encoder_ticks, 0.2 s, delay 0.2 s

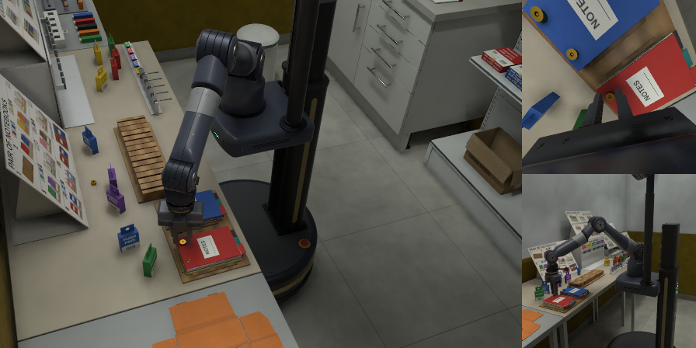R joints -54 61 53 0 66 165, 408 487 51, -1 -1 -100, -93 36 1, 25. Torso joints 507. Base. Camera 653 1419 1182, -32 -66 -68, -92 38 7
1429,2747,2653,2051,2798,3930,25,507,0,0,2048

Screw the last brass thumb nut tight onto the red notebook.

1506,2661,2740,2052,2794,3565,25,507,0,0,2048
